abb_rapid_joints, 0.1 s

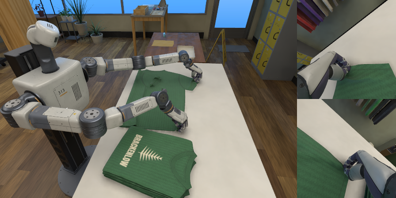R joints 88 -11 -94 51 -119 62 -125, 666 171 15, 1 0 -100, 96 27 1, 0, tips 13 47 121, 21 56 125, 4 57 125, -12 53 122, -28 55 110. L joints 68 56 -43 37 62 -60 -4, 648 672 13, 1 0 -100, -93 -36 -1, 0, tips 14 -54 118, 22 -50 123, 4 -54 123, -12 -52 122, -28 -54 109. Torso joints 558. Base. Camera 816 -496 711, -35 72 -60, 91 42 -3
T_ROB_R: MoveAbsJ [88.4,-10.5,-93.8,51.3,-119.0,61.9,-125.4], vmax, fine, tool0;
T_ROB_R: g_MoveTo 0.0;
T_ROB_R: Set_thumb [13.2,47.0,120.7];
T_ROB_R: Set_index [20.5,56.2,124.6];
T_ROB_R: Set_middle [4.2,57.3,124.7];
T_ROB_R: Set_ring [-12.2,52.5,121.7];
T_ROB_R: Set_little [-27.5,54.7,109.5];
T_ROB_L: MoveAbsJ [68.2,55.6,-42.6,37.4,62.3,-59.8,-4.4], vmax, fine, tool0;
T_ROB_L: g_MoveTo 0.0;
T_ROB_L: Set_thumb [14.0,-54.0,118.0];
T_ROB_L: Set_index [22.3,-50.3,122.5];
T_ROB_L: Set_middle [4.1,-53.6,122.9];
T_ROB_L: Set_ring [-12.4,-51.9,121.8];
T_ROB_L: Set_little [-27.6,-54.0,109.5];
Set_torso [557.8];
Set_base [0.0,0.0,0.0];

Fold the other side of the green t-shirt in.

T_ROB_R: MoveAbsJ [87.9,-11.2,-94.0,50.0,-118.7,61.6,-126.2], vmax, fine, tool0;
T_ROB_R: Set_thumb [20.8,77.1,101.7];
T_ROB_R: Set_index [19.6,35.6,115.2];
T_ROB_R: Set_middle [4.9,45.3,119.6];
T_ROB_R: Set_ring [-12.2,52.2,121.7];
T_ROB_R: Set_little [-27.5,54.8,109.5];
T_ROB_L: MoveAbsJ [68.7,54.8,-42.8,35.5,62.3,-59.6,-5.4], vmax, fine, tool0;
T_ROB_L: Set_thumb [15.0,-44.0,125.0];
T_ROB_L: Set_index [21.3,-52.3,125.5];
T_ROB_L: Set_middle [4.1,-52.6,125.9];
T_ROB_L: Set_ring [-12.4,-46.9,121.8];
T_ROB_L: Set_little [-27.6,-49.0,109.5];
Set_base [0.0,-0.2,0.0];
